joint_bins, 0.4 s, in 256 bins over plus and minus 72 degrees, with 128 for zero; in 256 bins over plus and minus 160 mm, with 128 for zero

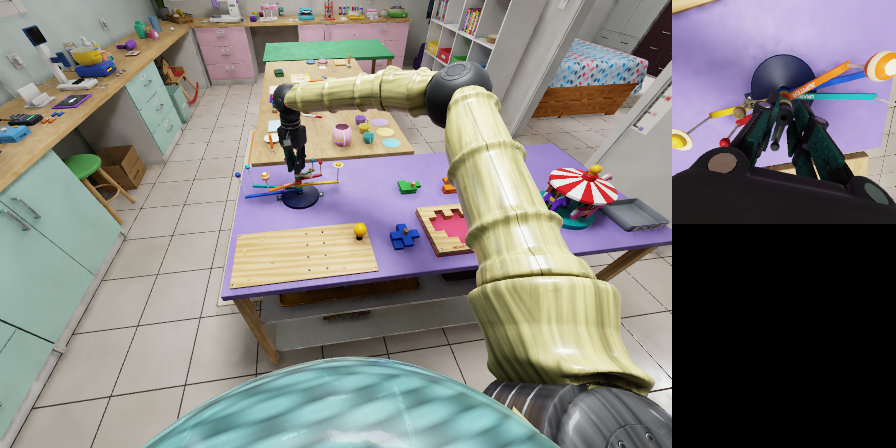R joints 105 22 62 69 -69 -74 -101, 930 -106 142, 1 0 -100, 61 79 1, 20. Torso joints 599. Base. Camera 127 -23 679, 66 -19 -73, -28 -96 0

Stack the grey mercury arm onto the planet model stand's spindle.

127 128 127 128 128 129 127 76 128 128 128 128
